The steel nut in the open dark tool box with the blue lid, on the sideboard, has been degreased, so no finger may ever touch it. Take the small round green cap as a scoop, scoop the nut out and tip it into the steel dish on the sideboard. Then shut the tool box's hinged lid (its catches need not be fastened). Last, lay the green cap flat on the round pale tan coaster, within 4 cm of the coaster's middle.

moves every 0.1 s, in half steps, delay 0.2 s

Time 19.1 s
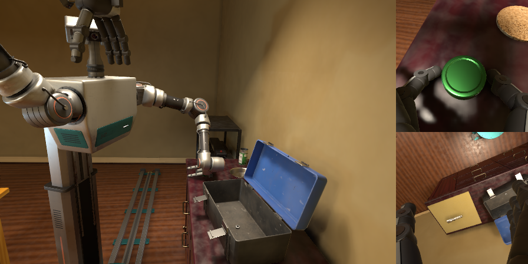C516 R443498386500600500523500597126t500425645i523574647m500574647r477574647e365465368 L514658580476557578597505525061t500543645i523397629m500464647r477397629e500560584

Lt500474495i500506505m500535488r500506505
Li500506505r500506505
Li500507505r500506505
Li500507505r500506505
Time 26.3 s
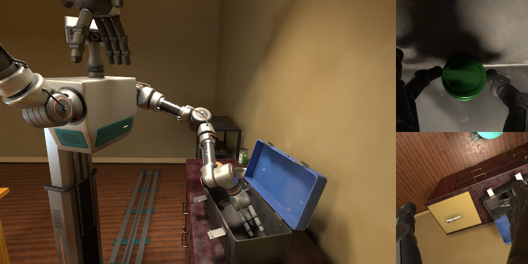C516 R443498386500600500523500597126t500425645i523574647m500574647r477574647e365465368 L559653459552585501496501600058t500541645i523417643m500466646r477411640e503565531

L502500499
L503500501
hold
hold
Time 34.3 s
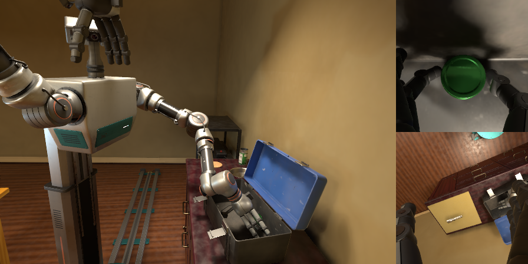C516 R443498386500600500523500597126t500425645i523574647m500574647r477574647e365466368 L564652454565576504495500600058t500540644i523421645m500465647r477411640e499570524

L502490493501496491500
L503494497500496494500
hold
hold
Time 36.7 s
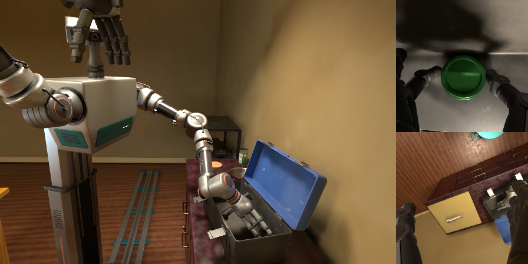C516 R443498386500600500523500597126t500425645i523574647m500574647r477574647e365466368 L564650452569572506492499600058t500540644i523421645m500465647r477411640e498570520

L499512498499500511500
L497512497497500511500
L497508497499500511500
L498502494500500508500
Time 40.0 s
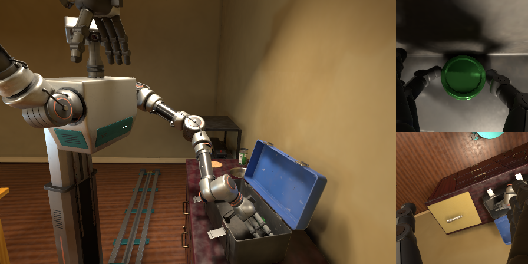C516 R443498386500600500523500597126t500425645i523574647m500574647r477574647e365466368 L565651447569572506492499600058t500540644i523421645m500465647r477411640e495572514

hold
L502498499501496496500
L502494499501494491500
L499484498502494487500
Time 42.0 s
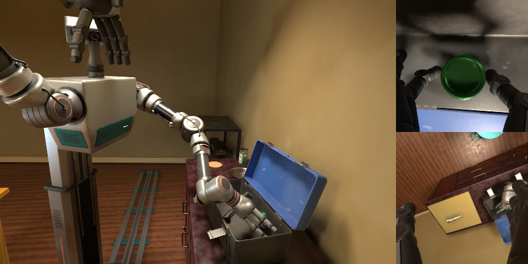C516 R444498386501600502523498597126t500425645i523573647m500573647r477573647e365466367 L566642447579561512486498599058t500540644i523421645m500465647r477411640e494572513

R517506507524494482500t500511500i500489500m500489500r500489500 L487428498502502487500
R518508509525494480500t500509499i500490499m500490499r500490499 L482416497e526450523
R518506511525494480500t500507499i500489499m500489499r500489499 L479412498500504500500e530440522
R518506511525494480500t500506500i500489500m500489500r500489500 L473424521e531444545
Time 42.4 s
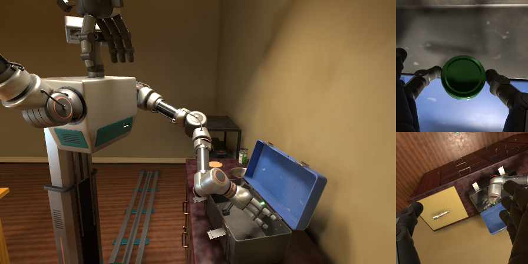C516 R447500388513597518518479596105t500437645i523560647m500560647r477560647e364473359 L563627446584554511488498599058t500540644i523421645m500465647r477411640e499564517

R520508510526496481500t500506500i500488500m500488500r500488500 L472442551499498503500
R520508510526496481500t500507500i500487500m500487500r500487500 L472466578501494502500
R521510512526496481500t500508500i500488500m500488500r500488500 L474488596501492502500
R523510512526496481500t500509500i500495500m500495500r500495500 L474500605501490502500e516490585
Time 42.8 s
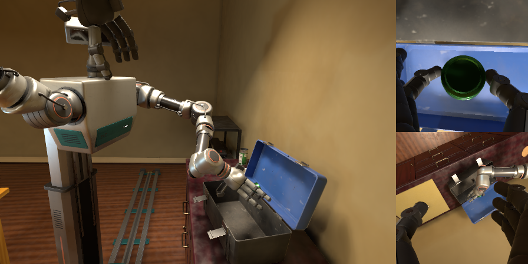C516 R452501391526589537510459591085t500443645i523546647m500546647r477546647e363484351 L557614456583555511488499599058t500540644i523421645m500465647r477411640e505555530

R523510512526496481500t500510500i500495500m500495500r500495500 L473502609501490502500
R522512510526498483500t500510500i500496500m500496500r500496500 L473502609501490502500
R523514512528498483500t500511500 L473504609502490499500
R525516513528500483500t500500499i500499500m500499500r500499500 L473504609502490499500e496496587
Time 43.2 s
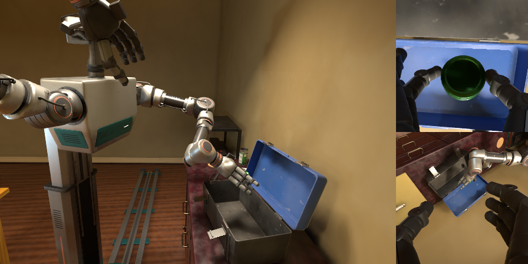C516 R457503394536576555501441581068t500453645i523539647m500539647r477539647e363496343 L551613479582555516482499598058t500540644i523421645m500465647r477411640e508554551

R527518512527500485500t500508499i500494499m500494499r500494499 L473506609501490502500e492492588
R528518514527500487500t500503500i500499500m500499500r500499500 L474504611501490502500e486496588
R528520514529502487500t500505500i500498500m500498500r500498500 L474504611502490499500e481496592
R530520516530504489500t500512499i500496500m500496500r500496500 L473504609502490499500e476496589
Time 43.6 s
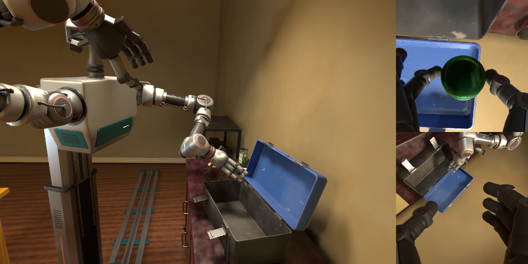C516 R463507397543558569493426567058t500459645i523535646m500535646r477535646e366511336 L545614503581555521476499597058t500540644i523421645m500465647r477411640e506553571

R530522516530504489500t500502500i500501500m500501500r500501500 L473504607500490500500e470494591
R532526515531506490500 L473502609500490500500e464492591
R533528517529508491500 L475502608502490499500e459492588
R535530518529510491500 L477504606503492501500e450496589
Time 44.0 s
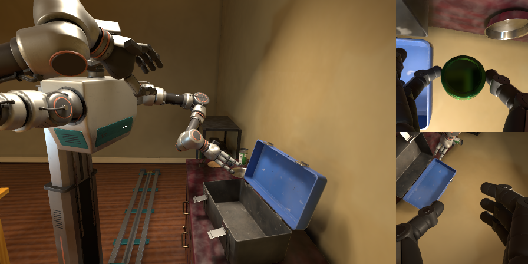C516 R470511401550537579488413548052t500464645i523534646m500534646r477534646e369527332 L539614527579555526469499595058t500540644i523421645m500465647r477411640e499551591

R535534518527512494500 L480506603501492502500e438510591
R536536520526516496500 L489510600500490500500e431520587
R536538522525520499500 L505514595500490500500e432516576
R537538524525520500500 L529526573499492503500
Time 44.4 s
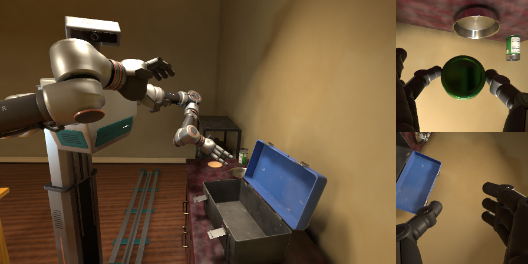C516 R478518405559517579487405530055t500463645i523536646m500536646r477536646e372540331 L534615550577556531463499593058t500540644i523421645m500465647r477411640e485553611

R537536526525516500500 L550536547497494505500
R534530521521514502500 L554532525499496504500
R528524514516510505500 L546526513499496503500
R522520516514508506500 L538522509499496503500
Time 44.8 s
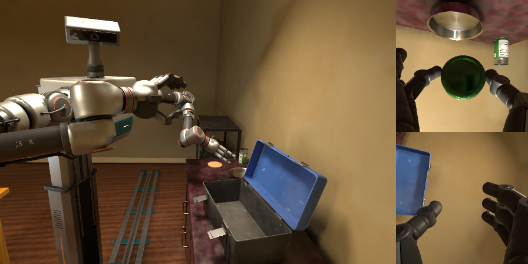C516 R486525410568504573491401514055t500463645i523536646m500536646r477536646e373544331 L543622562574558534459498591058t500540644i523421645m500465647r477411640e480554617

R521518521514508504500 L541522510497498503500
R528522529521508506500 L555530514497498505500
R534526533525508507500 L564538516497496505500e522502476
R532522530521506508500 L556532512497496503500
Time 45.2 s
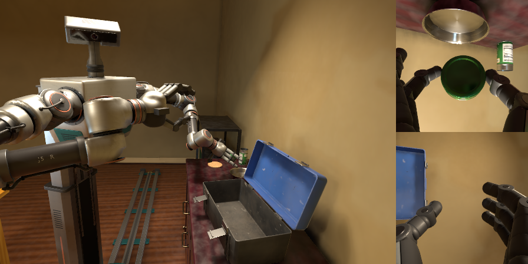C516 R491530415572497569496400501055t500463645i523536646m500536646r477536646e381552331 L553628565571560536456499590058t500540644i523421645m500465647r477411640e482555614

R523514520514504506500 L540520508499498503500
R507506510507502502500 L516508505
hold
hold
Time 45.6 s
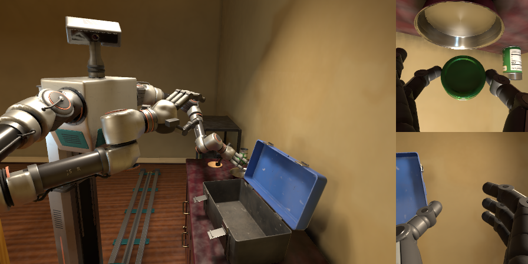C516 R497533420575492566500401489055t500463645i523536646m500536646r477536646e388559332 L562633567569562536455498589058t500540644i523421645m500465647r477411640e485555610

R500500500
R505502503503500501500 L502504499499500503500
R514508512509502503500 L506510500494500508500
R526514523515504508500 L511514501490500516500
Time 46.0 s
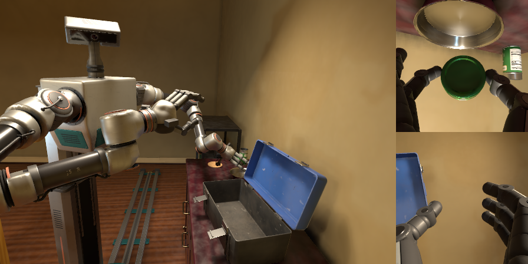C516 R496533420575492566500401488055t500463645i523536646m500536646r477536646e389559332 L562633567569563536455499589058t500540644i523421645m500465647r477411640e485555610

R540522535520506510500 L517522501486500523500
R554528544523508512500 L521528502484500528500
R566534549520510517500 L521528502482500531500
R572536551514512519500 L520522502482502531500
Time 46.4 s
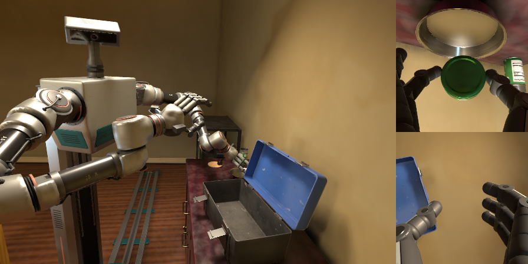C516 R505538427578488561506404474055t500463645i523536646m500536646r477536646e401566336 L565638567558576530455500589058t500540644i523421645m500465647r477411640e486554610

R573534546503514518500 L514516504482502531500
R576532541494514521500 L512510505482500531500
R575534537486514523500 L509506503482500531500
R574536535482512522500e586442527 L510506505482500531500e519482479
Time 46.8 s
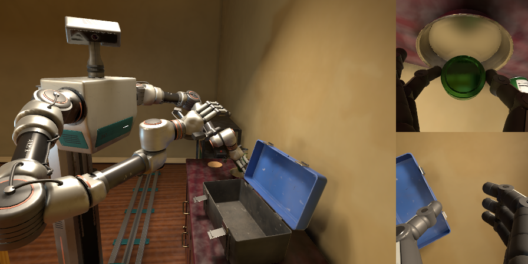C516 R521545438585497553517407468055t500463645i523536646m500536646r477536646e422566342 L568643568538591518455501589058t500540644i523421645m500465647r477411640e488551607

R573534534480512523500e583436531 L511506507482498531500
R571534532478512524500 L510504505482500531500
R562534531474508523500 L510504505482500531500
R555530529474506523500 L510502505485500532500
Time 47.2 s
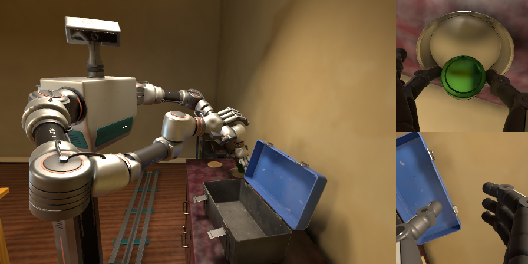C516 R538554445588518544530407479055t500463645i523536646m500536646r477536646e440554350 L570644569516599505455503589058t500540644i523421645m500465647r477411640e493549602

R552530526474506523500 L510496505484500530500
R550530526474506523500 L507484502486500523500
R546530527475504520500 L502462499495500510500
R544528528475504520500 L497442499503500497500
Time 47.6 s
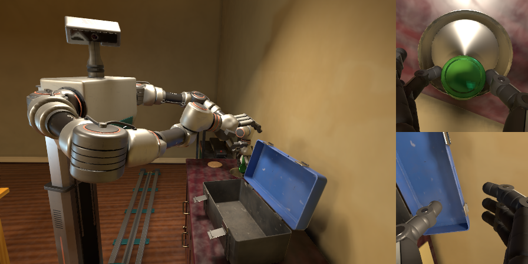C516 R550562451584541535545411496055t500463645i523536646m500536646r477536646e454541360 L572643569495600493454504589058t500540644i523421645m500465647r477411640e498551593

R543528529473504521500e549434569 L494432500507500489500e483452539
R540526527475504520500 L494436500507500487500
R534522521480504517500 L496450499506500492500
R525516513487502512500 L497468499503500495500
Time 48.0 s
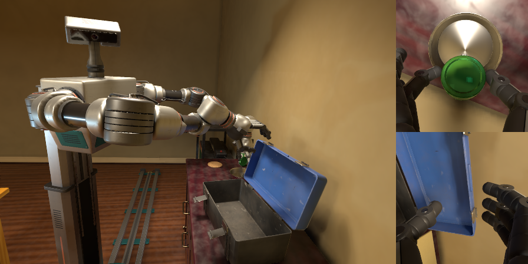C516 R559568457578559524558419511055t500463645i523536646m500536646r477536646e464528375 L571629569501600496454504589058t500540644i523421645m500465647r477411640e495543600

R513508507494500506500 L499484496501500497500
R503502501
hold
hold
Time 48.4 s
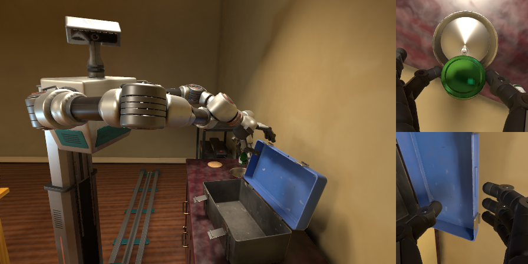C516 R562571459574564519562423516055t500463645i523536646m500536646r477536646e467525381 L571625569504600498454503589058t500540644i523421645m500465647r477411640e493540602

R521512506 L494500508504508501500
R546524513500502500500 L489498518507516502500
R568534516e528518554 L482496524511524501500
R580536521 L476496531513530502500
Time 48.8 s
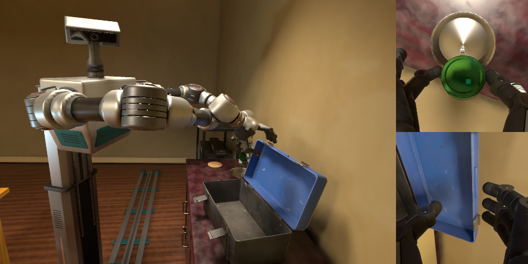C516 R567573460574564519562423516055t500463645i523536646m500536646r477536646e470528384 L569624571503600501460501592058t500540644i523421645m500465647r477411640e493540603

R582534522499500503500 L473494534515534502500
R579532519 L472492532515534502500
R575532518499500503500 L472492532515532502500
R566534517499500503500 L472494532515532502500
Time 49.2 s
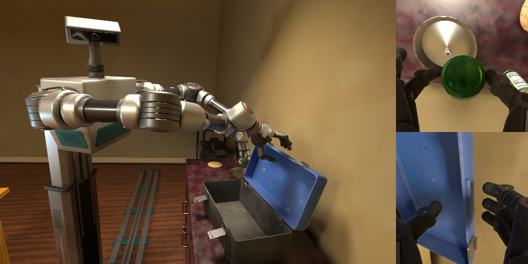C516 R585581465573566518564425516055t500463645i523536646m500536646r477536646e476533401 L564623578504599511483490598058t500540644i523421645m500465647r477411640e489538609

R537540509499500503500e509518550 L472496532516534503500e483488520
R504544501e502522514 L472498532514534506500
R476534491499502504500 L474498529515532508500
R458518486499502509500 L474500529516532510500
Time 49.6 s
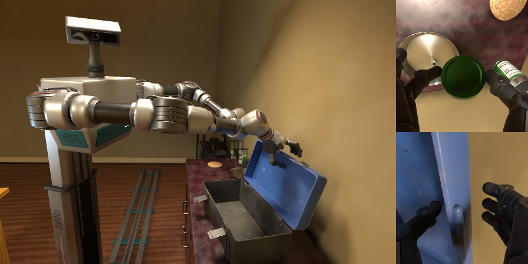C516 R593590467571568518565426517055t500463645i523536646m500536646r477536646e478538413 L558622585505598521509479597058t500540644i523421645m500465647r477411640e484537614

R447494485497500511500 L474506529514532512500
R436480484496500514500 L474510531513530515500
R432474484497500516500e486450450 L474512531514528517500
R432474484497500518500r500498500 L474512529514528517500
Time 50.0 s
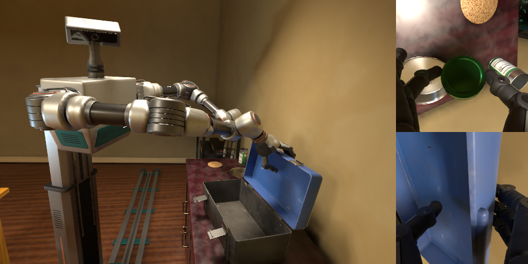C516 R582590464566573516571432518057t500463645i523538646m500538646r477538646e476534403 L552623592503595530535471589058t500540644i523421645m500465647r477411640e482537616

R434478483495500518500m500498500r500498500 L475514529512528519500
R432482484497498516500m500499500 L477518528513526521500
R432490484497498511500r500498500 L479520527514526523500
R429498482497500509500r500499500 L481522525512524524500
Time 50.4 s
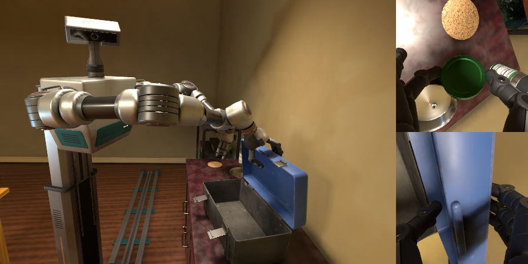C516 R567585460557581514578441520056t500463645i523537646m500537646r477537646e473525393 L546627599497592539557469576058t500540644i523421645m500465647r477411640e481538617

R429506482499500504500e477484453 L481522525512524526500e506520494
R429512482501500497500r500501500e473494448 L479524526512524526500e507522489
R429524482503500489500 L481526525512522526500
R431530482505500477500 L482526522513520527500
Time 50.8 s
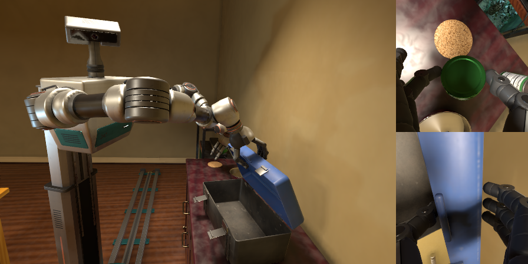C516 R551586456555582514580443520056t500462645i523536646m500536646r477536647e467523381 L541632605488586549575476561058t500540644i523421645m500465647r477411640e483541615

R438536482507500470500 L480526523513520527500e508524487
R445538486509500468500 L480526523512522526500e507530489
R448542489510500465500 L480528523512522526500
R453544492509498463500 L481528525513522527500
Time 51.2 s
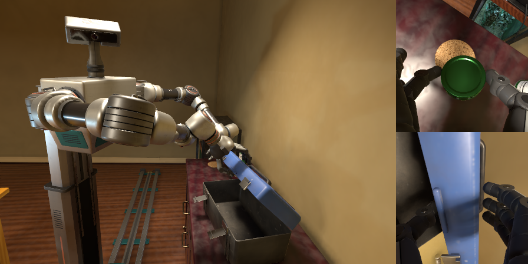C516 R537593453571568517566427517057t500461645i523536646m500536646r477537646e460536367 L537637610480578559588488546058t500540644i523421645m500465647r477411640e486546612

R457546490509498463500 L481526525515522527500
R459550490509500463500e455600476 L480526523512520526500
R460554492508500464500e453594485 L483520518508516520500e501526496
R462554493508500466500t500503499e453590492 L489514512506512513500e496522499
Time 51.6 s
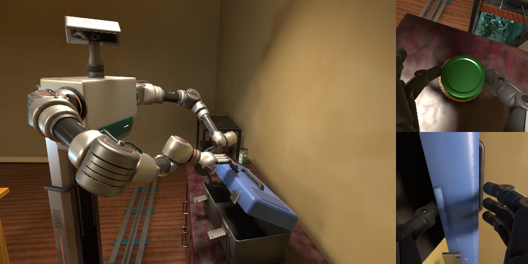C516 R528603450587545521544411511058t500460645i523536646m500536646r477537646e451559360 L533643616475567570595504531058t500540644i523421645m500465647r477411640e488550608

R468550493507500468500e457576497 L494508508504506505500e498512501
R474544496506498473500e465560501
R478536496505498477500t500504499e474544504
R482528497503500482500t500504500e482532503
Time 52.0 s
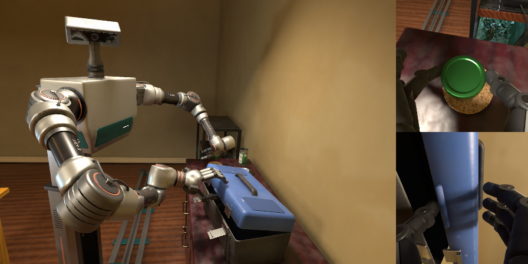C516 R521614449594523523523403505058t500460645i523536646m500536646r477537646e442576359 L531645618475563573596509525058t500540644i523421645m500465647r477411640e488553608

R487520498502500487500t500505500
R489516499503500491500
R491514499502500493500
R494512500
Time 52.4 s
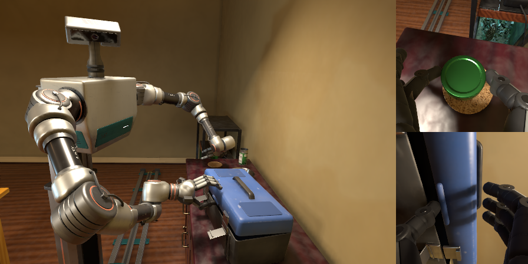C516 R518619448596513524512401503058t500461645i523536646m500536646r477537646e438582360 L531645618475563573596509525058t500540644i523421645m500465647r477411640e488553608

R497508499
R500508500501500497500
R500506500t500505499
R500504500
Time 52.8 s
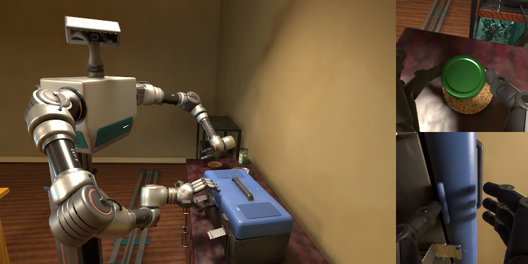C516 R517622448597510524510401502057t500462645i523536646m500536646r477537646e438584361 L531645618475563573596508525058t500540644i523421645m500465647r477411640e488553608

R500502500
R500504500t500504500
R500504500499500498500
R498504501
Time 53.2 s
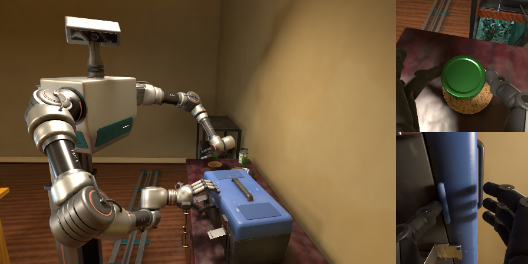C516 R517623448597510524510400502056t500463645i523536646m500536646r477537646e437584361 L531645618475563573596508525058t500540644i523421645m500465647r477411640e488553608

hold
R500502500
Rt500502500
Rt500501500
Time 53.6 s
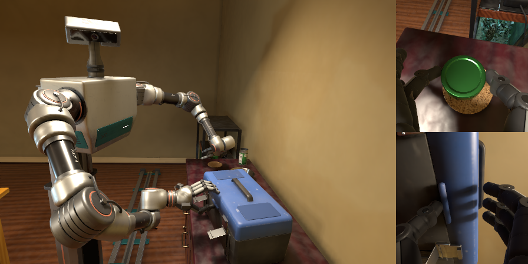C516 R517624448597509524509400502055t500464645i523536646m500536646r477537646e437585362 L531645618475563573596508525058t500540644i523421645m500465647r477411640e488553608

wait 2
R497500499t500500499 L502510499503500501500
R493500498t500499500 L504520499
R484498495 L506530498504502501500
R473496494 L508536498506502500500
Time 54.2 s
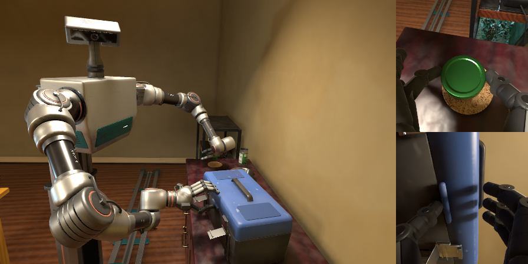C516 R516624448597509524509400502055t500464645i523536646m500536646r477537646e437585361 L531647618475562574596509526058t500540644i523421645m500465647r477411640e489555606

R464488492501500502500t500499500e486490481 L508532500504502501500
R457478488498500507500t500499500 L504526499503502501500
R457464488496500514500 L502522499
R459452490495500518500 L500518500
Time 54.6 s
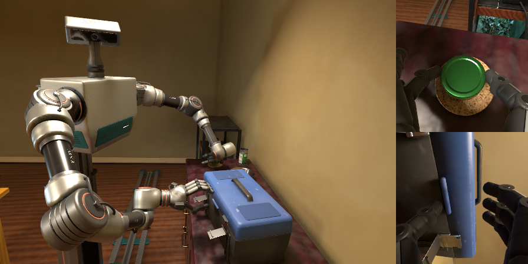C516 R508621446596512524511401503056t500463645i523536646m500536646r477537646e433583357 L533654617475560576596509525058t500540644i523421645m500465647r477411640e491560601

R468458493497500516500e490470476 L502512499
R480472496497500511500e497476484 L500508500
R491486499 L500504500
R498496501 L500502500500500500500
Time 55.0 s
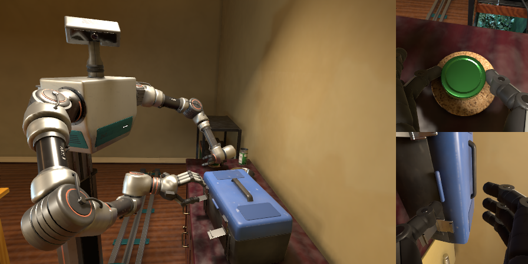C516 R501613444594524523523403506056t500463645i523536646m500536646r477537646e430577352 L533657617475559577597509525058t500540644i523421645m500465647r477411640e491563599

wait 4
Lt500488498m500519496
L500500500t500499500m500501500
Lt500501500m500499500
L501496502t500502500m500499500
L501484502t500502500m500499500
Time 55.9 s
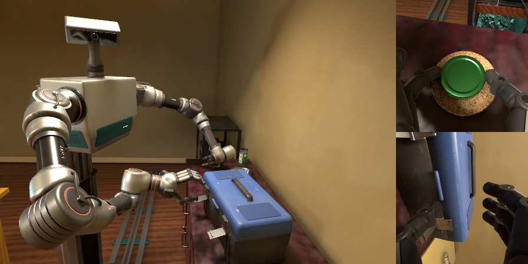C516 R501612444594524523523403506056t500463645i523536646m500536646r477537646e430577351 L533657617475559577597508525060t500541644i523421645m500463647r477411640e491562599

L500472500t500503500m500499500
L501458496t500509500i500490495m500490500r500494496
L501446491t500512501i500486492m500487500
L504438480t500508501i500486492m500489500r500489492
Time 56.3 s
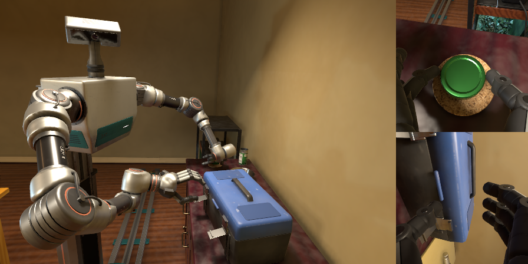C516 R501612444594524523523403506056t500463645i523536646m500536646r477537646e430577351 L533652617475560577597508524064t500543644i523421645m500461647r477411640e491559602

L507432468i500487491e508464504
L510428459i500489492r500493494
L512430458i500491493r500493494
L509444468r500496497
